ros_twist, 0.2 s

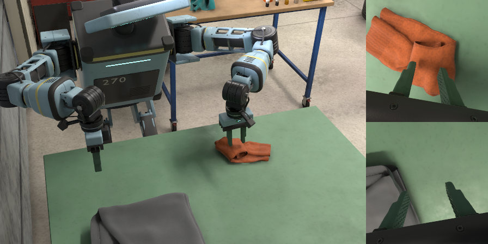R 598 -194 164, 9 -1 -100, -99 6 -9, 61. L 514 308 59, 0 8 -100, -3 -100 -8, 37. Base. Camera 1702 -267 1091, -77 24 -59, 30 95 0

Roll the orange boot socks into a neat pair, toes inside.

right_twist: {linear: {x: 0.000, y: 0.000, z: 0.000}, angular: {x: 0.00, y: 0.00, z: 0.00}}
right_gripper: {position: 0.061}
left_twist: {linear: {x: -0.001, y: -0.001, z: -0.031}, angular: {x: 0.04, y: -0.02, z: 0.00}}
left_gripper: {position: 0.037}
cmd_vel: {linear: {x: 0.000, y: 0.000}, angular: {z: 0.00}}
